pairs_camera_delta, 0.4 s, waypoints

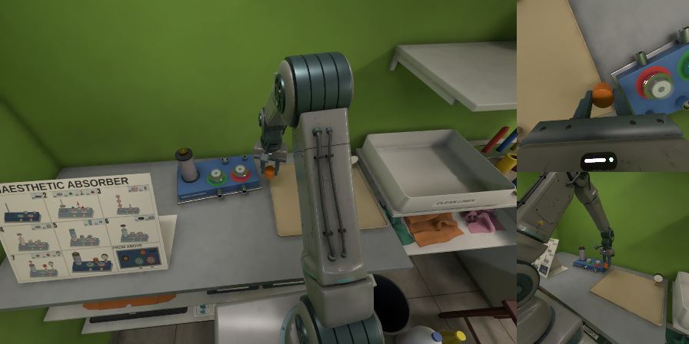R 41 -4 863, 0 68 73, -98 -14 12, 37. Base. Camera 723, 0 -68 -73

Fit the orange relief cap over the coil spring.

position x=-36 y=-26 z=-3 rotation rx=+0.0 ry=-18.2 rz=-19.0 grip=-10 | base forward=+0 left=+0 turn_left=+0.0
